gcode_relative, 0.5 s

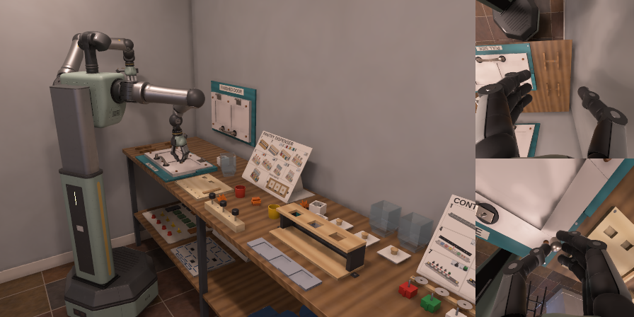R 280 -375 924, 1 -6 -100, 11 -99 6, 16, tips 0 -15 145, 23 11 145, 0 18 147, -23 11 145. L 578 190 1272, -1 0 -100, 63 77 -1, 76, tips 0 48 145, 23 -46 147, 0 -46 146, -23 -46 147. Base. Camera -1442 -1523 1619, 86 39 -32, 41 -91 0

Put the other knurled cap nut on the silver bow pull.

T1 G91 G1 X27.5 Y92.1 Z-0.7 A0.0 B-0.2 C41.1 S1.1
T1 M100 (thumb) 0.0 -0.2 0.3
T1 M100 (index) 0.0 0.9 0.9
T1 M100 (middle) 0.0 -0.5 0.0
T1 M100 (ring) 0.0 0.9 0.9
T2 G91 G1 X0.0 Y0.0 Z0.0 A0.0 B0.0 C0.0 S76.5
